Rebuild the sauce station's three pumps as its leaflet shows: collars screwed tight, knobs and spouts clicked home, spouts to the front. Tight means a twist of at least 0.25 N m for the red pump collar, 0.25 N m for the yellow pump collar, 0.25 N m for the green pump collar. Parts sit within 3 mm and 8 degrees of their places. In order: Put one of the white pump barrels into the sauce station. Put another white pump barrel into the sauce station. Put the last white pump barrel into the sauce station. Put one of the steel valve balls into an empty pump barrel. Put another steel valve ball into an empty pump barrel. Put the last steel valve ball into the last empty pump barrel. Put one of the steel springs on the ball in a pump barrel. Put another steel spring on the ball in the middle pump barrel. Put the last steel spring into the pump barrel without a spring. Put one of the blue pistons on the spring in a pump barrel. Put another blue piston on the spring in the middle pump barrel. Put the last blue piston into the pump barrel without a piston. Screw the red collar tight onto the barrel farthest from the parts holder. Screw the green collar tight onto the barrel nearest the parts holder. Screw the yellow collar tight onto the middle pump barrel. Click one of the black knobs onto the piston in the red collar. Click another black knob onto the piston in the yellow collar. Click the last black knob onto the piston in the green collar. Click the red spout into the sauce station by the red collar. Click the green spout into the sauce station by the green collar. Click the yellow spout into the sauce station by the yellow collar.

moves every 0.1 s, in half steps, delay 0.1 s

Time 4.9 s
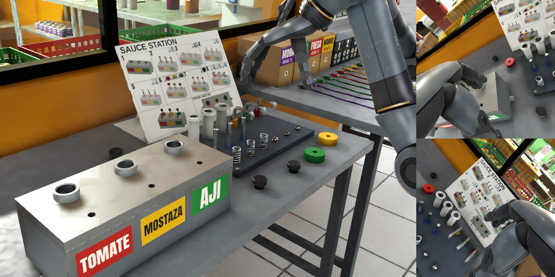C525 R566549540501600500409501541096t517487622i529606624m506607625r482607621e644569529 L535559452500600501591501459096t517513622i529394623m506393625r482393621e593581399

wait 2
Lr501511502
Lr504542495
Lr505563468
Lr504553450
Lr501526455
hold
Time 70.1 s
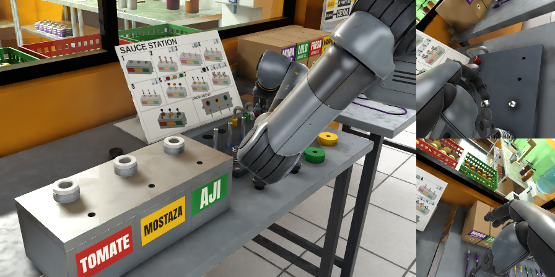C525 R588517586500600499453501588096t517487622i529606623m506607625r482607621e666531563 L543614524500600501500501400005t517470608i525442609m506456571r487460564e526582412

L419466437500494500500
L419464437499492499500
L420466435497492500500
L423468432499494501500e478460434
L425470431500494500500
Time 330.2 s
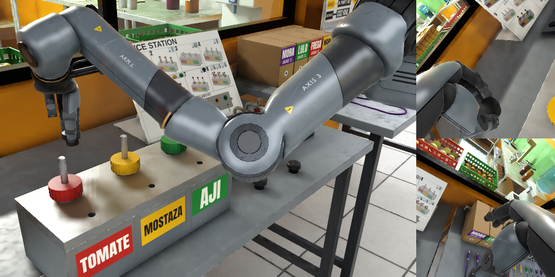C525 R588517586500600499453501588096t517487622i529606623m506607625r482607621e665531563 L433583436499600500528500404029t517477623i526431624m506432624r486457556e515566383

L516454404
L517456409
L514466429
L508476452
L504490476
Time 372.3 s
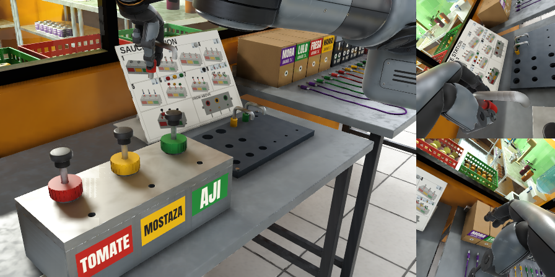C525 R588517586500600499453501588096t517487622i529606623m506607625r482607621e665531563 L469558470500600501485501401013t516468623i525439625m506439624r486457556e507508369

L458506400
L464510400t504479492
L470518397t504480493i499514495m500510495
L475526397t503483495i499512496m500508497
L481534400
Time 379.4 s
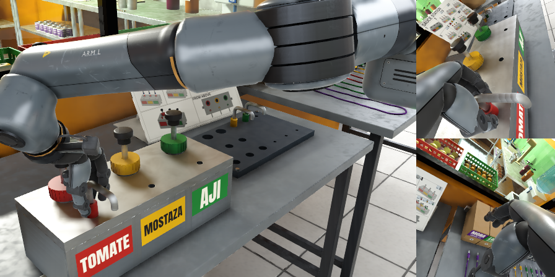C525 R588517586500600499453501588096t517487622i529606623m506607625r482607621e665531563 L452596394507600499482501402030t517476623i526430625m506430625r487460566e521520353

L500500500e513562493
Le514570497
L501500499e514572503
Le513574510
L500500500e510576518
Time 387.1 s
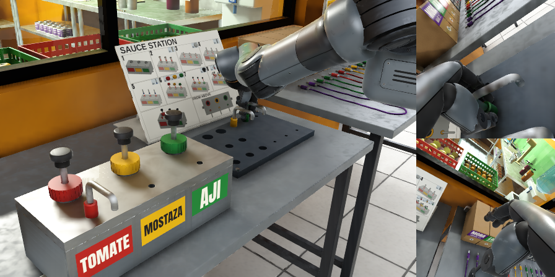C525 R588517586500600499453501588096t517487622i529606623m506607625r482607621e665531563 L535625565500600500445500417017t517473624i525440625m506439625r487460567e530559460

Lt502484496i500506497m500505497r500500497
Lt503475492i499510495m500509495
Lt503473491i499512495m500511495r500500497
L499488499t502475491i499513495r500500497
L500468500r500500497
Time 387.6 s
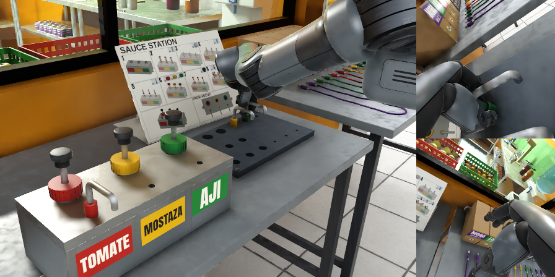C525 R588517586500600499453501588096t517487622i529606623m506607625r482607621e665531563 L535625565500600500445500417013t517470623i525441624m506440624r487460564e530559460

L499440496r500500497
L496414490m500512494r500500497
L491402477
L487402459500500500500r500499497
L481412439
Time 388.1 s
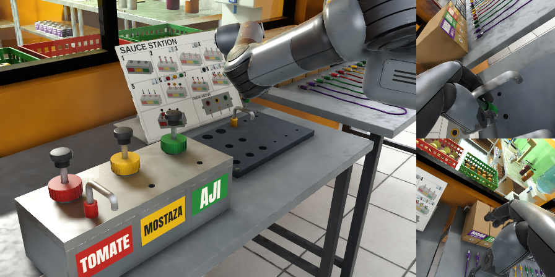C525 R588517586500600499453501588096t517487622i529606623m506607625r482607621e665531563 L534605562500600500445500417013t517470623i525441624m506440624r487459560e522557455

L477426424
L473440411r500499498
L470454403
L468466398e464502411
L470474397
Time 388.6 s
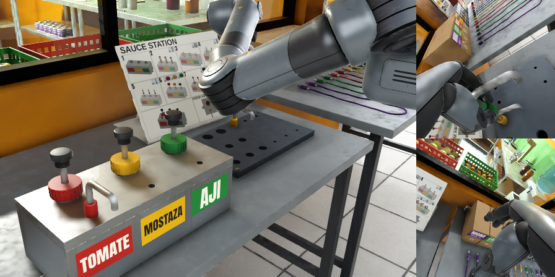C525 R588517586500600499453501588096t517487622i529606623m506607625r482607621e665531563 L527588539500600501445501417013t517470623i525441624m506440624r487458556e509559435

L468480396
L467486394497500500500
L468488393
L468488393
L468490393
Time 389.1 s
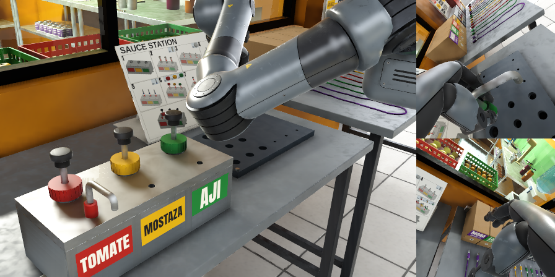C525 R588517586500600499453501588096t517487622i529606623m506607625r482607621e665531563 L519583511499600501445500416013t517470623i525441624m506440624r486458556e504559409

L467492394
L467494394
L468494393
L467498391
L467502391
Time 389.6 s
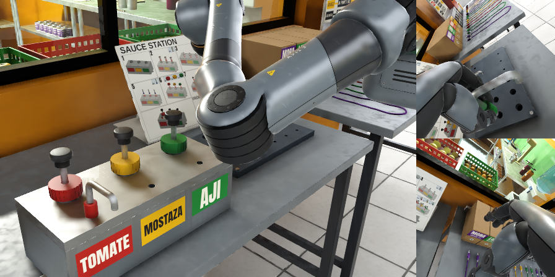C525 R588517586500600499453501588096t517487622i529606623m506607625r482607621e665531563 L510581482499600501445500416013t517470623i525441624m506440624r486458556e509554381

L467506394
L467512394
L468516396
L468518398
L473518414
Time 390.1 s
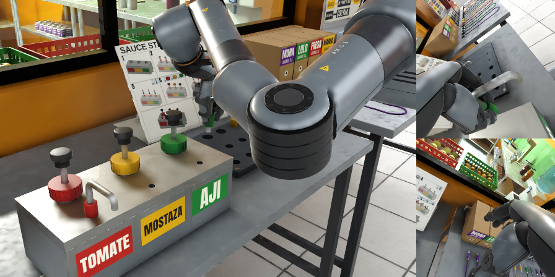C525 R588517586500600499453501588096t517487622i529606623m506607625r482607621e665531563 L502583454500600501445501416013t517470623i525441624m506440624r486458556e522546357

L480514435
L486508460
L493504484
L497502497
hold
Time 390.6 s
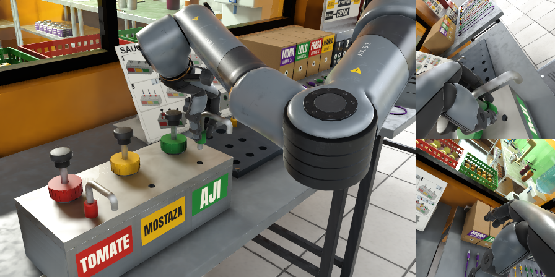C525 R588517586500600499453501588096t517487622i529606623m506607625r482607621e665531563 L498586442500600500445500416013t517470623i525441624m506440624r486458556e530545350

hold
hold
L500514497499506496500
L499530496499508493500
L499534496500508494500
L499532496501504496500
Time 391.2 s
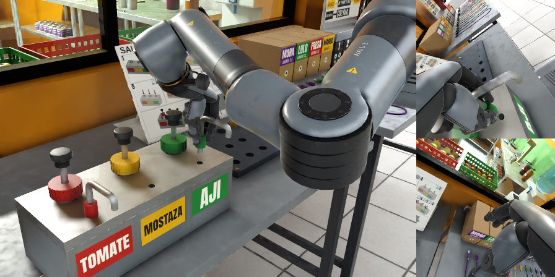C525 R588517586500600500453501588096t517487622i529606623m506607625r482607621e665531563 L498589441503600499443501418013t517470623i525441624m506440624r486458556e529546351

L501526499
L500520500
L500512500
hold
hold
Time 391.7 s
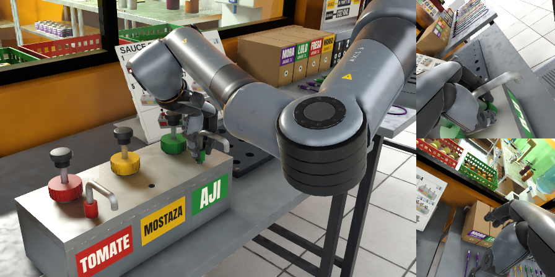C525 R588517586500600499453501588096t517487622i529606623m506607625r482607621e665531563 L498595441505600500441503419013t517470623i525441624m506440624r486458556e530548352

hold
L500508500
L500518500
L500522500
L500520500
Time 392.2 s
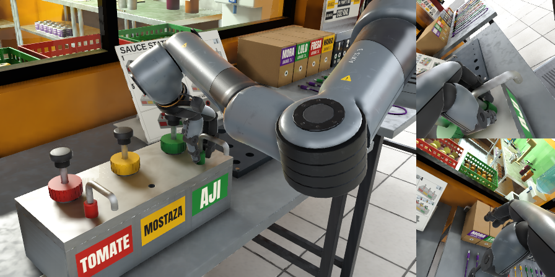C525 R588517586500600499453501588096t517487622i529606623m506607625r482607621e665531563 L498597441504600500441503419012t517470623i525441624m506440624r486458556e530548352

L501522499
hold
L500518497
hold
L500510497
L500502497
L500494497
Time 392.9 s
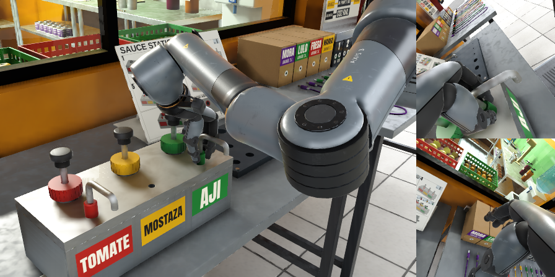C525 R588517586500600499453501588096t517487622i529606623m506607625r482607621e665531563 L498598441504600500441502419012t517470623i525442624m506440624r486458556e530549352

L501490499
L501488499
L500490497
R503500497
hold
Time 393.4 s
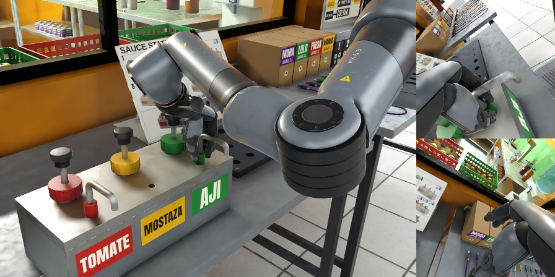C525 R587517586501600499453501588096t517487622i529606623m506607625r482607621e665531563 L497597441505600500441503419013t517469623i525441625m506439625r486458556e530549352

R501500499 Lt502482494i499511496m500510495
Lt501494499i500504499m500503499
L501488499t500501500i500499500m500499500
Lt500501500i500499500m500499500
Lt500502500i500498500m500499500
R503500500 L500498500t500502500i500498500m500499500
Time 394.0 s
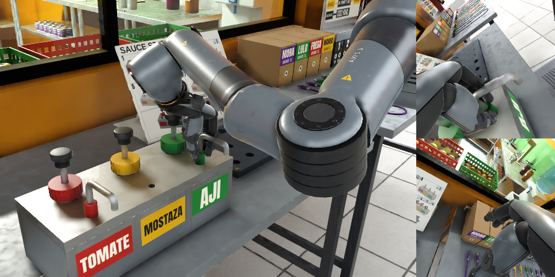C525 R587517586501600499453501588096t517487622i529606623m506607625r482607621e665531563 L498596441504600500441503419016t517471623i525439625m506437625r486458556e530548352

Lt500505500i501493500m500495499r500501502
Lt500505500i501492500m500493499r500501505
Lt500503500m500495499r500502506
Lm500498500r500502506
Lr500501505
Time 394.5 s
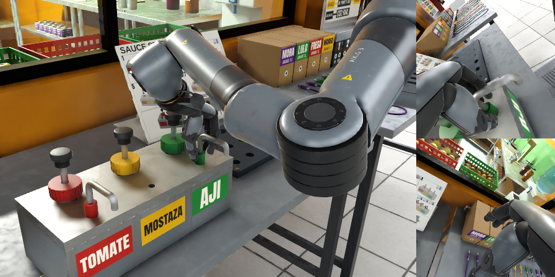C525 R588517586501600499453501588096t517487622i529606623m506607625r482607621e665531563 L498596441504600500441503419029t516476623i525431625m506430624r487459560e530548352

Lr500500504
L500496500
L500482500
L500464500r500500501
L501446501
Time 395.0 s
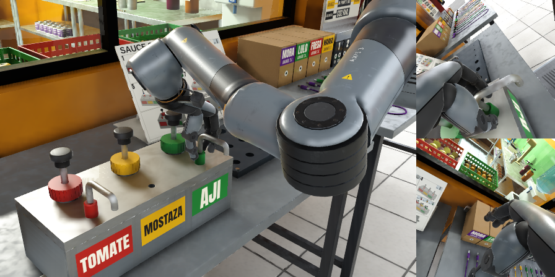C525 R588517586501600499453501588096t517487622i529606623m506607625r482607621e665531563 L497594441504600500441503419029t516476623i526430625m506430624r487460566e530548352

L500434503
L501428513
L504430530500498500500
L507460561500496500500
L510494589500492500500
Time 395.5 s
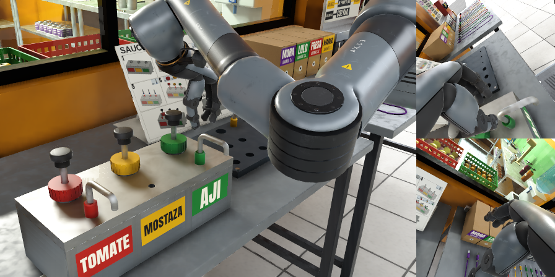C525 R588517586500600500453501588096t517487622i529606623m506607625r482607621e665531563 L498577444504600500442502419029t516476623i526430625m506430624r487460567e526543353

L509514602500492500500
L510522603501492501500
L512524602501492501500
L513524603501492501500
L513524603503492503500
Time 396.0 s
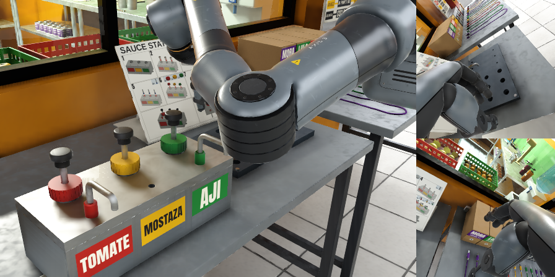C525 R588517586501600500453501588096t517487622i529606623m506607625r482607621e665531563 L501579470504600499447501415029t516476623i526430625m506430624r487460567e512547369

L515526602503492503500
L517526602501492501500
L519526603501492501500
L522528603503492503500
L525530600503492503500
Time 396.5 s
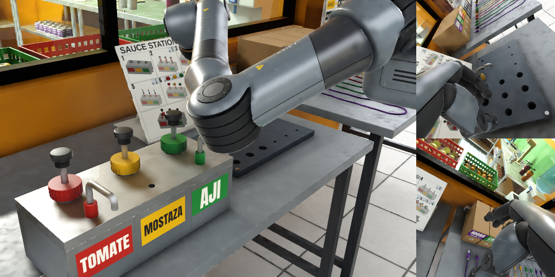C525 R588517586501600500453501588096t517487622i529606623m506607625r482607621e665531563 L505586497503600499453500412029t516476623i526430625m506430624r487460567e505555392

L527530597501492501500
L530528597501492501500
L533530597503492503500
L536532597503492503500
L540532596501492501500
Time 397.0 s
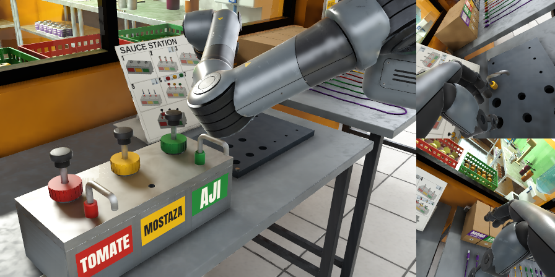C525 R588517586501600500453501588096t517487622i529606623m506607625r482607621e665531563 L512593524502600499460500408029t516476623i526430625m506430624r487460567e505560415

L540532593501492501500
L540532590503492503500
L537530585503492503500
L530522566501494501500
L520516542
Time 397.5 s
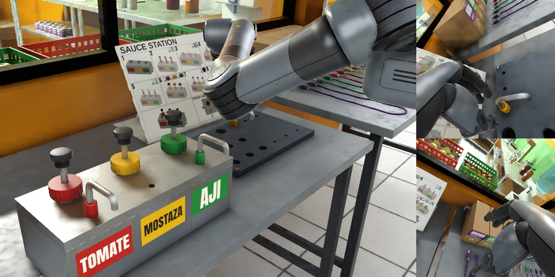C525 R588517586501600500453501588096t517487622i529606623m506607625r482607621e665531563 L522601548501600499466500406029t516476623i526430625m506430624r487460567e512561437

L510508521501498501500
hold
L500500500
hold
hold
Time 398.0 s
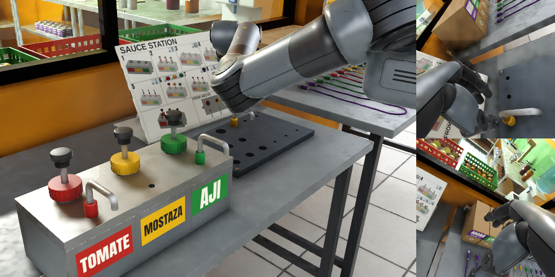C525 R588517586501600500453501588096t517487622i529606623m506607625r482607621e665531563 L525603554500600500468500405029t516476623i526430625m506430624r487460567e515561443

hold
hold
L499502499
hold
L500500500
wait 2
L500516500t500499500i500502499m500501500
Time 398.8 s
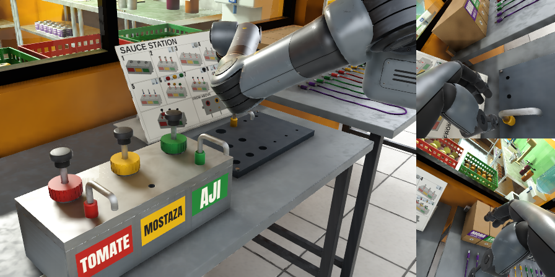C525 R588517586500600499453501588096t517487622i529606623m506607625r482607621e665531563 L525603554500600500468500405029t516476623i526430625m506430624r487460567e515561443

L500536500t501495499i500504499m500503499r500500499
L500554500t501500500i500501500m500501500r500499500
L500562500t501496500i500502500m500502500r500500499
L500564500t500502501i500498501m500499501r500500501
L500560500i500499500
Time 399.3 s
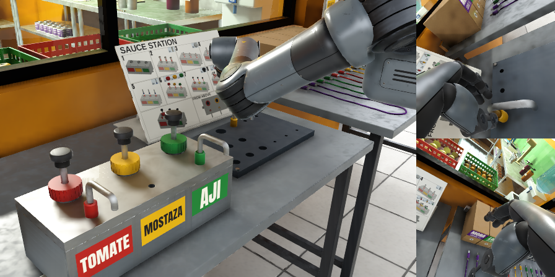C525 R588517586501600499453501588096t517487622i529606623m506607625r482607621e665531563 L525615554500600500468500405024t517473623i525433624m506432624r487460566e518564443

L501548499m500499500
L500532497
L499516499
L500506500
hold
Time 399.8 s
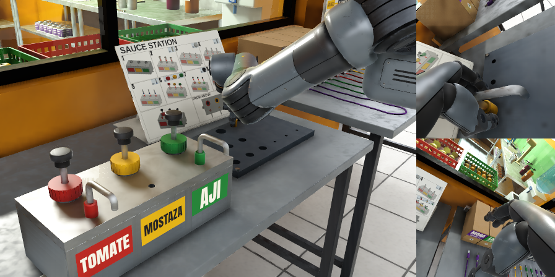C525 R588517586501600499453501588096t517487622i529606623m506607625r482607621e665531563 L525625554500600500468500405027t517475624i525432625m506432625r487460567e521566444

hold
Lt500497500i500502500m500503500
Lt500495500i500505500m500505500
Lt500495500
Lt500495500i500505500m500505500
Lt500498500i500505500m500505500
Lt500501500i500505500m500505500
